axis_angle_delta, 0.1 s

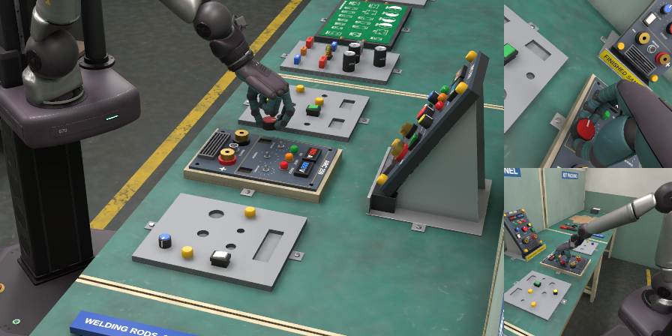R 488 291 69, 0 0 -100, 76 65 0, 25, tips 15 27 124, 24 67 125, 6 67 125, -10 42 56, -22 42 51. Base. Camera 1744 -600 870, -71 48 -51, 56 83 0

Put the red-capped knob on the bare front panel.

position: 5.1 -3.9 0.0; rotation: 0.01 -0.12 -0.99 3.5; gripper: 1.1; thumb: 0.1 1.1 -0.3; index: 0.0 -0.5 -0.1; middle: 0.0 -0.5 -0.2; ring: 0.0 0.0 0.0; little: 0.0 0.0 0.0
